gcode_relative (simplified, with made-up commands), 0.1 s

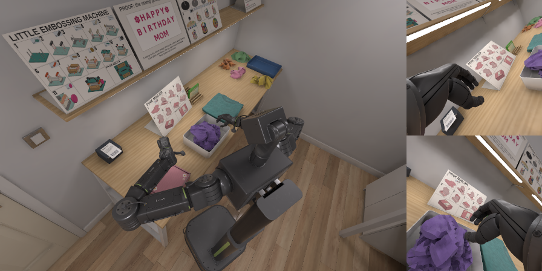R 472 -187 260, 37 20 -91, 90 15 40, 25, tips 12 21 105, 18 58 105, 4 58 105, -11 58 103, -23 60 91. L 474 194 270, 39 -22 -90, -89 16 -42, 24, tips 13 -21 104, 18 -57 105, 3 -58 105, -11 -58 103, -23 -60 92. Base. Camera -126 465 1169, 48 -42 -77, -54 -83 12

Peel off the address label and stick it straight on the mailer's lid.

T1 G91 G1 X-0.3 Y0.0 Z-9.0
T2 G91 G1 X-0.4 Y0.1 Z-8.4 A0.0 B0.0 C0.0 S24.4
